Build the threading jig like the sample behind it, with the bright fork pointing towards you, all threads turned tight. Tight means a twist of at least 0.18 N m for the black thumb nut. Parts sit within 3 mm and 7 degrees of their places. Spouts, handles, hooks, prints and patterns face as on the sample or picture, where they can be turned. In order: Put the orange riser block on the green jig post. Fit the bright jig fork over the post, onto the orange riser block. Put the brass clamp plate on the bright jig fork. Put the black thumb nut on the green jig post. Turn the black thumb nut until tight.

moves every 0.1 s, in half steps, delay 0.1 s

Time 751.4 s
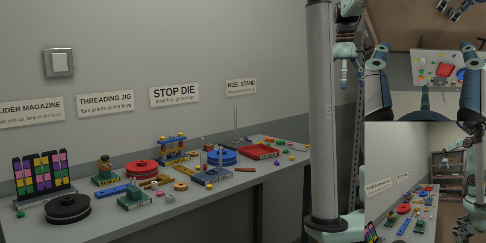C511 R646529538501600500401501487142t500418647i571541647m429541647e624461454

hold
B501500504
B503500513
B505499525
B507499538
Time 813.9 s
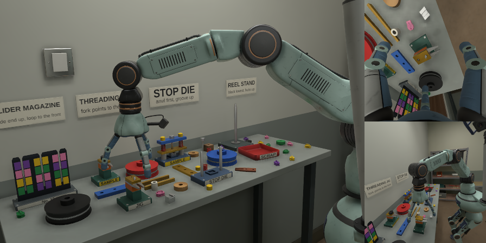C511 R461572459498600503458502409142t500417646i571541646m429541646e548495457

R508496509
R518492524500502500500
R531488542500506500500
R544484557498506501500t500512500i489494500m511494500
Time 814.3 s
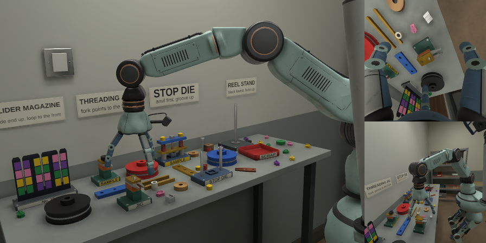C511 R464571463498600503457502410142t500418646i571541646m429541646e550493459

R555482572500506500500
R560480580500508500500t500511500i490494500m510494500
R562480582499510498500t500507500i491494500m510494500
R564480585499508498500t500505500i490494500m510494500
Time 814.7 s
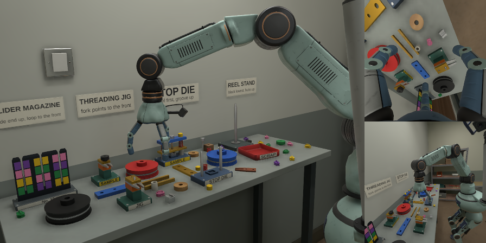C511 R477567479498600503451501413120t500432647i559534647m441534647e560483465

R563482583500508500500t500505500i490494500m510494500
R564482582502508499500t500506500i490495500m510494500
R563482581501508497500t500507500i490494500m510494500
R562482582499508498500t500508500i490494500m510494500
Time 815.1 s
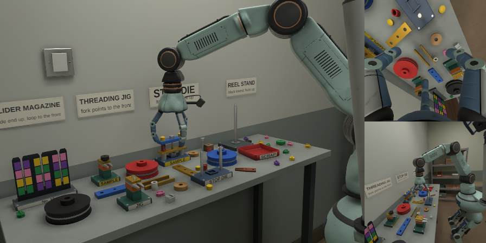C511 R491563497498600503446501416096t500439647i547527647m454526647e571476472

R563482583499508498500t500509500i490494500m510494500
R563480583502508499500t500509500i490494500m510494500
R563480583502510499500t500509500i489494500m511494500
R563482583499510498500t500511500i489494500m511494500
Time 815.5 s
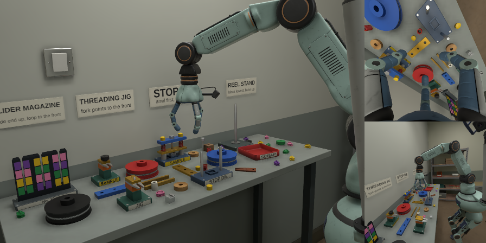C511 R503559513498600502442501419073t500449647i536521647m464520647e580472476

R563482583499508498500t500512500i494497500m505497500
R563482583502508499500t500512500i495497500m505497500
R563482583502508499500t500513500i497498500
R563482583500508500500t500503499i495497499m505497499
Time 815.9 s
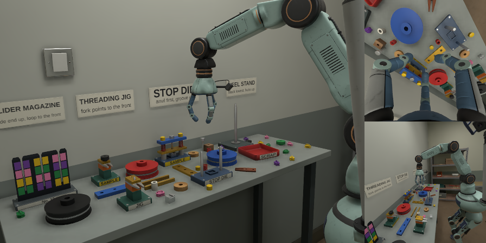C511 R519555534499600501436500424047t500465647i526515647m474515647e586471481

R563482583500508500500t500505498i491495497m509495497
R562482582501508497500t500503499i498499499m502499499
R563480583501508497500t500507499i496498498m504498498
R563482583500508500500t500502501i504502501m496503501
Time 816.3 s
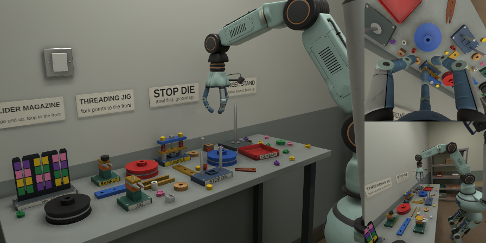C511 R533551552499600501431500428034t500471646i520512645m480511645e590471486

R563484583500508500500m496502502
R563482583502508499500m496502502
R563482583502510499500i502501501
R564484585502510499500
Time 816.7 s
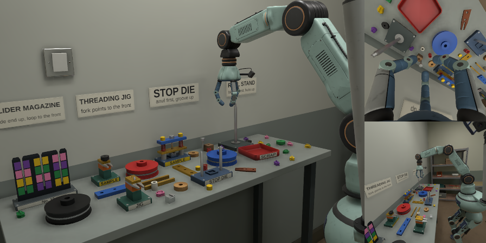C511 R547546570499600501427500432038t500473647i523513646m477513647e592474494

R564488585499508498500
R564492585499508498500
R564500585500508500500
R560510580502508499500
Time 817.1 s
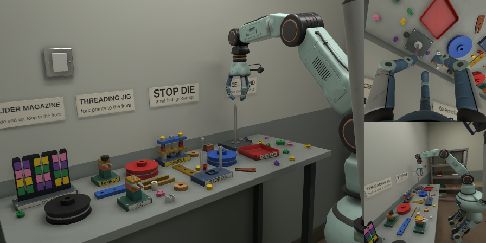C511 R560544587500600500423500437039t500473647i524513647m477513647e594482507

R553522568502506499500
R544534557500506500500
R535548547500506500500
R523562533
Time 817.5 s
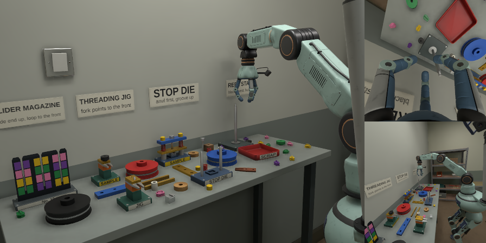C511 R573550603500600499419499441039t500473647i524513647m477513647e597492519

R512570516
R504574507
R501578502
R500578500
